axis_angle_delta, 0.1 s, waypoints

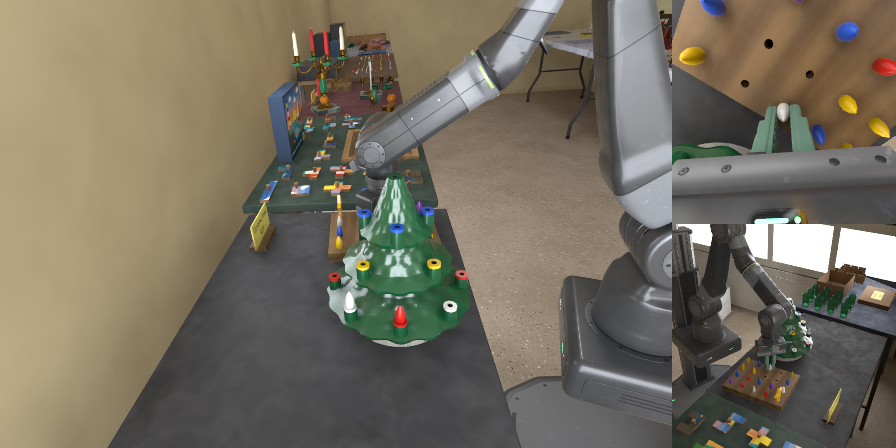R 524 7 40, 0 0 -100, -45 -89 0, 13. Base. Camera 300 649 478, 40 -77 -50, -90 -42 -9

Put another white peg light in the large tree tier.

position: -0.1 0.0 2.5; rotation: 0.43 -0.48 -0.76 0.2; gripper: 0.0
base: 0.0 0.0 0.0
